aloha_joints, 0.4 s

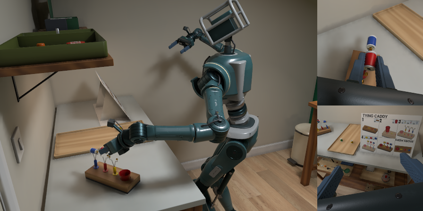R joints 64 78 -32 106 -51 66 -42, 447 -269 1235, 43 80 -42, 90 -41 16, 110. L joints 128 123 -115 85 -71 53 -50, 342 681 985, 83 -3 -55, -5 -100 -3, 20. Torso joints 400. Base. Camera -316 1412 1536, 45 -82 -36, -88 -46 -4
[2.232, 2.147, -2.002, 1.478, -1.247, 0.919, -0.878, 0.19, 1.117, 1.367, -0.554, 1.858, -0.891, 1.158, -0.726, 1.00, 0.400, 0.000, 0.000, 0.000]

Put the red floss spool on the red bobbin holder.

[2.243, 2.149, -2.034, 1.464, -1.235, 0.901, -0.904, 0.00, 1.117, 1.367, -0.554, 1.858, -0.891, 1.158, -0.726, 1.00, 0.400, 0.000, 0.000, 0.000]
